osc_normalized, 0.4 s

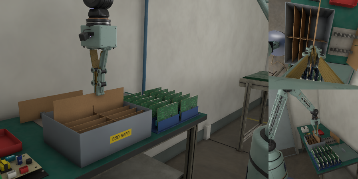R 659 212 935, 0 1 -100, 100 1 0, 2. Base. Camera -63 758 1160, 68 -70 -24, -71 -70 2

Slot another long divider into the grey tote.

[0.002, 0.010, -0.343, -0.008, -0.007, -0.003, 1.00, 0.000, 0.000, 0.000]
